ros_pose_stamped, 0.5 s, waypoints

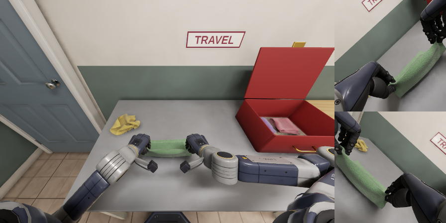R 399 -108 907, 25 6 -97, 94 23 26, 0, tips 16 39 125, 23 53 127, 3 52 126, -12 47 122, -27 49 110. L 400 97 907, 24 -6 -97, -94 23 -25, 0, tips 16 -36 125, 22 -51 126, 3 -48 126, -13 -47 122, -28 -49 109. Base. Head 0 42. Camera 116 0 1405, 74 0 -67, 0 -100 0
right_pose: {position: {x: 0.3993, y: -0.1075, z: 0.9074}, orientation: {x: 0.611, y: 0.781, z: 0.101, w: 0.080}}
right_gripper: {position: 0.0000}
right_thumb: {thumb_x: 0.0157, thumb_y: 0.0394, thumb_z: 0.1253}
right_index: {index_x: 0.0228, index_y: 0.0534, index_z: 0.1266}
right_middle: {middle_x: 0.0028, middle_y: 0.0517, middle_z: 0.1258}
right_ring: {ring_x: -0.0124, ring_y: 0.0469, ring_z: 0.1220}
right_little: {little_x: -0.0272, little_y: 0.0491, little_z: 0.1096}
left_pose: {position: {x: 0.3997, y: 0.0974, z: 0.9066}, orientation: {x: -0.612, y: 0.780, z: -0.101, w: 0.078}}
left_gripper: {position: 0.0000}
left_thumb: {thumb_x: 0.0155, thumb_y: -0.0356, thumb_z: 0.1249}
left_index: {index_x: 0.0222, index_y: -0.0514, index_z: 0.1260}
left_middle: {middle_x: 0.0029, middle_y: -0.0483, middle_z: 0.1260}
left_ring: {ring_x: -0.0126, ring_y: -0.0470, ring_z: 0.1218}
left_little: {little_x: -0.0275, little_y: -0.0493, little_z: 0.1092}
base: {forward: 0.0000, left: 0.0000, turn_left: 0.000}
head: {pan: 0.001, tilt: 0.733}

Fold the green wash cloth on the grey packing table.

right_pose: {position: {x: 0.3951, y: -0.1082, z: 0.9005}, orientation: {x: 0.611, y: 0.781, z: 0.100, w: 0.080}}
right_thumb: {thumb_x: 0.0186, thumb_y: 0.0704, thumb_z: 0.1101}
right_index: {index_x: 0.0194, index_y: 0.0336, index_z: 0.1180}
right_middle: {middle_x: 0.0047, middle_y: 0.0433, middle_z: 0.1216}
right_little: {little_x: -0.0271, little_y: 0.0499, little_z: 0.1096}
left_pose: {position: {x: 0.3951, y: 0.0967, z: 0.9003}, orientation: {x: -0.612, y: 0.781, z: -0.100, w: 0.077}}
left_thumb: {thumb_x: 0.0187, thumb_y: -0.0666, thumb_z: 0.1112}
left_index: {index_x: 0.0188, index_y: -0.0319, index_z: 0.1171}
left_middle: {middle_x: 0.0048, middle_y: -0.0391, middle_z: 0.1209}
left_ring: {ring_x: -0.0126, ring_y: -0.0464, ring_z: 0.1217}
left_little: {little_x: -0.0274, little_y: -0.0493, little_z: 0.1092}
base: {forward: 0.0000, left: -0.0001, turn_left: 0.000}
